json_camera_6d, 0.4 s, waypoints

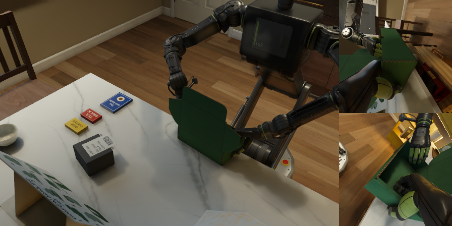R 95 71 1393, -15 79 59, 77 47 -43, 45, tips 15 19 124, 21 81 125, 4 77 125, -12 79 122, -28 81 109. L 243 157 1277, -53 84 8, 74 51 -45, 5, tips 18 -40 124, 21 -60 123, 5 -61 124, -13 -62 121, -27 -64 109. Base. Camera 1713, 1 -77 -64
{"right": {"position": [0.095, 0.071, 1.393], "rotation": [0.621, -0.385, 0.683, 0.768, 0.470, -0.434], "gripper": 0.045, "thumb": [0.015, 0.019, 0.124], "index": [0.021, 0.081, 0.125], "middle": [0.004, 0.077, 0.125], "ring": [-0.012, 0.079, 0.122], "little": [-0.028, 0.081, 0.109]}, "left": {"position": [0.243, 0.157, 1.277], "rotation": [0.418, 0.175, 0.891, 0.737, 0.508, -0.446], "gripper": 0.005, "thumb": [0.018, -0.040, 0.124], "index": [0.021, -0.060, 0.123], "middle": [0.005, -0.061, 0.124], "ring": [-0.013, -0.062, 0.121], "little": [-0.027, -0.064, 0.109]}, "base": [0.000, 0.000, 0.000]}

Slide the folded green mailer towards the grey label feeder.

{"right": {"position": [0.105, 0.062, 1.394], "rotation": [0.614, -0.382, 0.691, 0.770, 0.483, -0.418], "gripper": 0.041, "thumb": [0.015, 0.021, 0.124], "index": [0.021, 0.079, 0.126], "middle": [0.004, 0.075, 0.125], "ring": [-0.012, 0.074, 0.121], "little": [-0.028, 0.075, 0.109]}, "left": {"position": [0.252, 0.152, 1.277], "rotation": [0.419, 0.242, 0.875, 0.735, 0.475, -0.484], "gripper": 0.000, "thumb": [0.018, -0.067, 0.111], "index": [0.021, -0.053, 0.121], "middle": [0.005, -0.054, 0.121], "ring": [-0.012, -0.058, 0.120], "little": [-0.027, -0.061, 0.109]}, "base": [0.000, 0.000, 0.000]}
